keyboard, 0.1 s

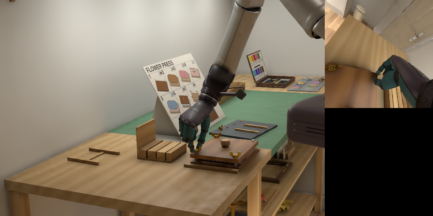R 83 446 1446, -8 99 7, -74 -1 -67, 4, tips 15 33 124, 16 61 126, 6 44 75, -10 40 66, -22 39 60. Base. Camera 505, -1 22 98, 100 4 0

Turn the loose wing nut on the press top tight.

> r1 k4 e12 l1 x1
